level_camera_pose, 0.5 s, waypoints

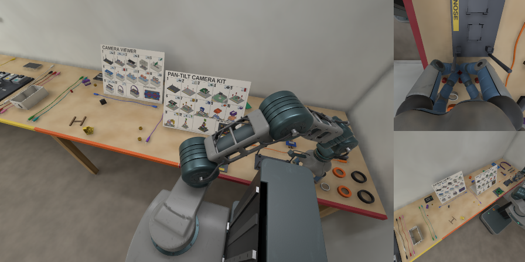R 460 699 327, 0 100 0, 87 1 49, 7, tips 0 -12 156, 13 0 156, 0 14 156, -13 0 156. Base. Head -74 50. Camera 720, 0 77 64, 100 0 0
R615675332500600500587501549007t500500500i500500500m500500500r500500500 B500500500 E500500

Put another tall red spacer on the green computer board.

R615668332500600500587501549000t500505497i493500496m500492496r508500496
